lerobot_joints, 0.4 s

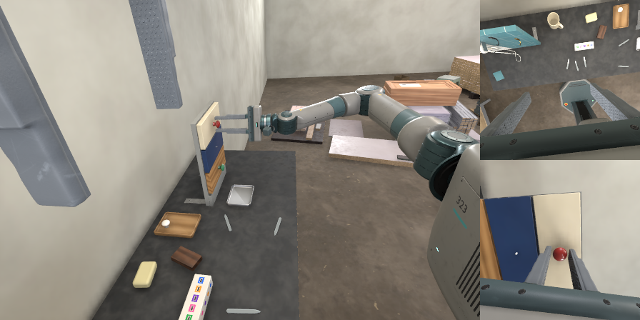R joints 96 85 -102 114 -10 -29 -158, 708 -534 310, 100 0 -1, 1 -21 98, 37. L joints 154 10 -141 47 -26 115 -158, 561 199 625, 0 0 -100, 0 -100 0, 128. Torso joints 609. Base. Camera 448 355 691, 18 -84 -51, -98 -16 -8
{"right_j1.pos": 96.3, "right_j2.pos": 85.4, "right_j3.pos": -101.6, "right_j4.pos": 114.1, "right_j5.pos": -10.2, "right_j6.pos": -29.4, "right_j7.pos": -158.1, "right_grip.pos": 29, "left_j1.pos": 154.0, "left_j2.pos": 10.5, "left_j3.pos": -140.7, "left_j4.pos": 47.5, "left_j5.pos": -26.4, "left_j6.pos": 114.9, "left_j7.pos": -158.1, "left_grip.pos": 100, "t1.pos": 609.5, "forward.pos": 0.0, "left.pos": 0.0, "turn_left.pos": 0.0}

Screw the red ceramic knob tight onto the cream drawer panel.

{"right_j1.pos": 96.4, "right_j2.pos": 85.4, "right_j3.pos": -101.7, "right_j4.pos": 114.1, "right_j5.pos": -10.3, "right_j6.pos": -29.3, "right_j7.pos": -158.5, "right_grip.pos": 19, "left_j1.pos": 154.0, "left_j2.pos": 10.5, "left_j3.pos": -140.7, "left_j4.pos": 47.5, "left_j5.pos": -26.4, "left_j6.pos": 114.9, "left_j7.pos": -158.2, "left_grip.pos": 100, "t1.pos": 609.5, "forward.pos": 0.0, "left.pos": 0.0, "turn_left.pos": 0.0}
